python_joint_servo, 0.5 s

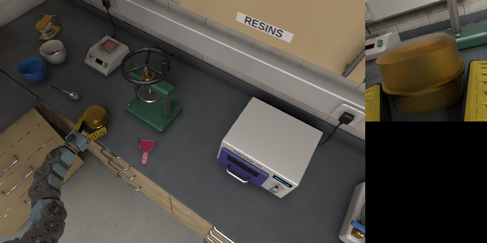R joints -74 -3 17 20 -64 -21 -69, 637 218 17, 100 8 -1, 8 -100 0, 92. Torso joints 461. Base. Camera 403 -417 928, 43 30 -85, 58 -82 0
arm.servo_j([-1.290, -0.059, 0.293, 0.343, -1.112, -0.374, -1.201])
arm.gripper.move(0.092)
torso.move(0.461)
base.move(0.000, 0.000, 0.000)

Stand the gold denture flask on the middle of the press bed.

arm.servo_j([-1.293, -0.043, 0.304, 0.318, -1.127, -0.357, -1.152])
